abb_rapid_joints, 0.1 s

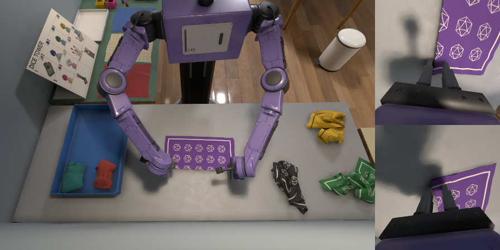R joints 91 29 55 68 -44 -76 -31, 556 -213 806, -16 6 -98, -98 13 17, 26. L joints 83 3 58 37 96 86 -95, 596 87 806, -18 -6 -98, -97 14 17, 26. Torso joints 777. Base. Camera 784 -126 1757, -42 2 -91, 9 100 -1
T_ROB_R: MoveAbsJ [90.7,29.1,55.2,68.1,-44.4,-76.4,-30.6], vmax, fine, tool0;
T_ROB_R: g_MoveTo 26.3;
T_ROB_L: MoveAbsJ [82.8,2.8,57.9,36.9,96.4,86.3,-95.1], vmax, fine, tool0;
T_ROB_L: g_MoveTo 26.3;
Set_torso [777.2];
Set_base [0.0,0.0,0.0];

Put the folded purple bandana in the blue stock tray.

T_ROB_R: MoveAbsJ [90.7,29.1,55.2,67.9,-44.4,-76.4,-30.7], vmax, fine, tool0;
T_ROB_L: MoveAbsJ [82.7,2.7,57.9,36.6,96.5,86.4,-95.3], vmax, fine, tool0;
